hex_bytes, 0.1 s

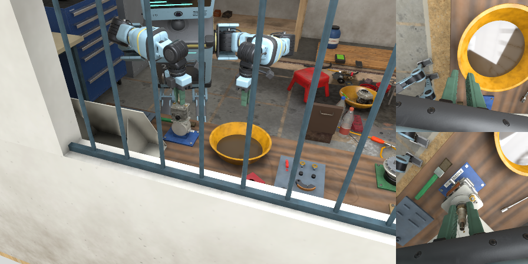R -78 662 1101, 3 100 2, 65 -1 -76, 18. L 185 676 1110, 0 100 -1, -49 -1 -87, 16. Base. Camera 846, -1 60 80, 100 1 0

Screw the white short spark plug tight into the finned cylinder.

8017FF8007EF7EDA5AFFF800800800800800800DBB800800800
